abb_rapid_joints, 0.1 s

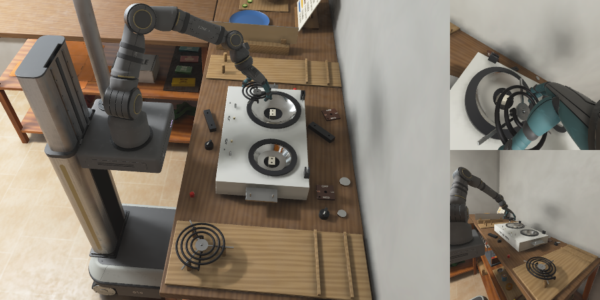R joints -80 32 -56 102 -7 41 69, 487 197 153, -1 3 -100, 86 -51 -2, 81, tips 14 -18 99, 18 95 101, 3 83 104. Torso joints 568. Base. Camera 481 -978 1140, -6 67 -74, 100 9 0
MoveAbsJ [-80.0,32.1,-55.9,101.7,-7.4,40.8,68.9], vmax, fine, tool0;
g_MoveTo 80.6;
Set_thumb [13.8,-18.2,98.8];
Set_index [18.1,94.5,101.5];
Set_middle [3.4,83.0,104.3];
Set_torso [568.3];
Set_base [0.0,0.0,0.0];

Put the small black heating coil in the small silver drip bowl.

MoveAbsJ [-80.1,32.1,-55.9,101.6,-7.4,40.9,68.9], vmax, fine, tool0;
g_MoveTo 79.8;
Set_thumb [12.9,-12.7,100.5];
Set_index [17.1,86.6,104.4];
Set_middle [4.2,79.3,104.7];
Set_base [-0.1,-53.0,0.0];
